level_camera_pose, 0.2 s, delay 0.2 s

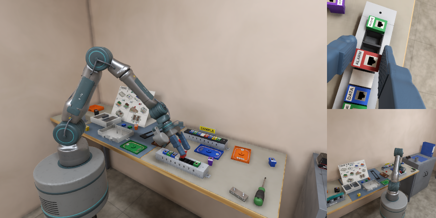R 96 503 797, 50 78 -36, -59 0 -81, 36. Base. Camera 597, 0 32 95, 100 0 0
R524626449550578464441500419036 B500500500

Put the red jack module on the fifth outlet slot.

R524626449550579463440500420027
